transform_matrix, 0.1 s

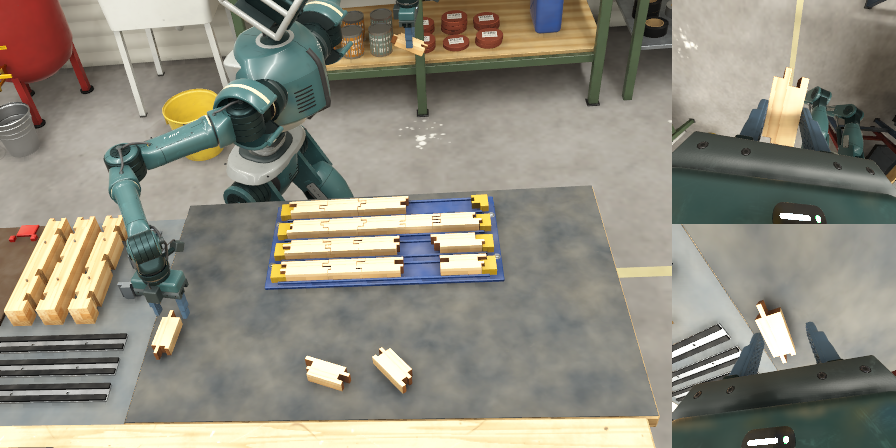R 72 -688 77, 1 0 -100, 98 20 1, 59. L 221 448 158, 0 0 -100, 25 -97 0, 43. Base. Camera 1028 -1459 1332, -39 62 -68, 90 43 -12
right matrix: -0.199 0.980 0.006 0.072 0.980 0.199 0.002 -0.688 0.001 0.006 -1.000 0.077; gripper: 0.059
left matrix: 0.969 0.248 0.003 0.221 0.248 -0.969 -0.002 0.448 0.003 0.003 -1.000 0.158; gripper: 0.043
base: 0.000 0.000 0.000

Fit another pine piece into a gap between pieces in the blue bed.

right matrix: -0.283 0.959 -0.001 0.060 0.959 0.283 -0.004 -0.709 -0.003 -0.002 -1.000 0.059
left gripper: 0.034
